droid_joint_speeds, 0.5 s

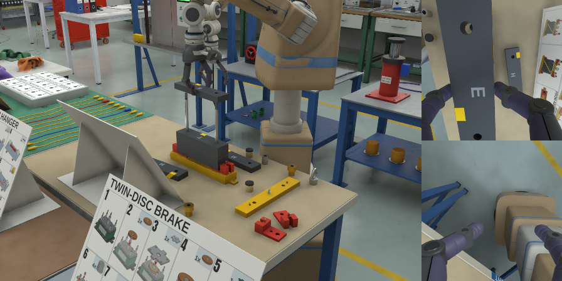R joints 106 54 -126 123 -66 -4 -25, 303 -348 946, 0 0 -100, -100 0 0, 64, tips 0 -19 146, 0 62 147. L joints 124 31 -112 126 -71 21 52, 318 219 1085, 1 1 -100, 66 75 1, 43, tips 0 8 146, 0 -51 147. Torso joints 588. Base. Camera 181 1571 1510, 6 -91 -40, -100 -6 -1

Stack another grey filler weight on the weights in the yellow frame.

[0.00, 0.00, 0.00, 0.00, 0.00, 0.00, 0.00, 0.49, 0.000, 0.000, 0.000, 0.000, 0.000, 0.000, -0.09, 0.01, -0.03, 0.02, 0.03, -0.12, 0.01, 0.78, 0.000, 0.000, 0.000, 0.000, 0.000, 0.000, 0.000, 0.000, 0.000, 0.000]
